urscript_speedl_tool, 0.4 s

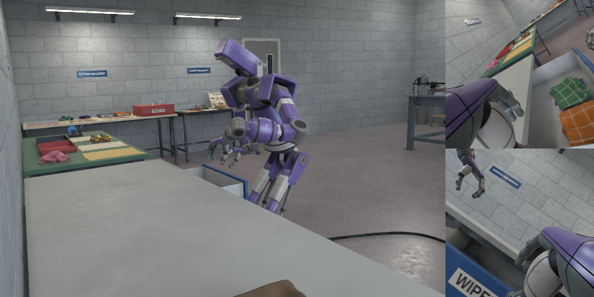R 6 469 2082, -57 70 -43, -55 -72 -42, 42, tips 15 19 124, 21 75 126, 4 75 126, -13 76 122. L -43 365 1702, -18 97 16, 74 24 -63, 46, tips 15 -16 124, 21 -77 125, 4 -77 125, -12 -78 122. Base. Camera 1257, -1 18 98, 100 5 0

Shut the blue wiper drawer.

speedl(in_tool([0.009, -0.027, 0.014, -0.03, -0.03, 0.03]), a=5) # right
rq_move(141) # right
set_thumb([0.000, -0.004, 0.000]) # right
set_index([0.000, 0.002, 0.000]) # right
set_middle([0.000, 0.000, 0.000]) # right
set_ring([0.000, 0.000, 0.000]) # right
speedl(in_tool([0.000, 0.000, 0.000, 0.00, 0.00, 0.00]), a=5) # left
rq_move(133) # left
set_thumb([0.000, 0.000, 0.000]) # left
set_index([0.000, 0.000, 0.000]) # left
set_middle([0.000, 0.000, 0.000]) # left
set_ring([0.000, 0.000, 0.000]) # left
set_base([0.000, 0.000, 0.000])
